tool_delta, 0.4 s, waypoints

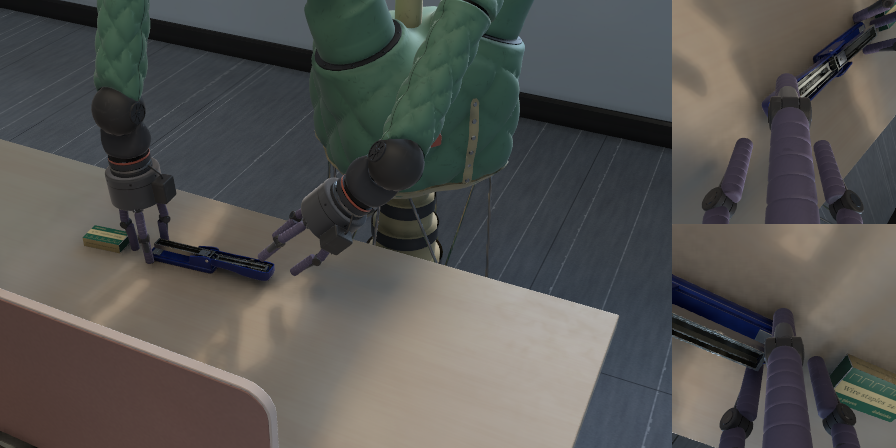R -305 825 1143, 6 100 -2, -78 4 -62, 43. L -86 778 1059, -68 72 14, -68 -69 25, 59. Camera 840, 0 57 82, 100 0 0

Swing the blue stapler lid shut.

R500499501500500500490 L497496525498501501500
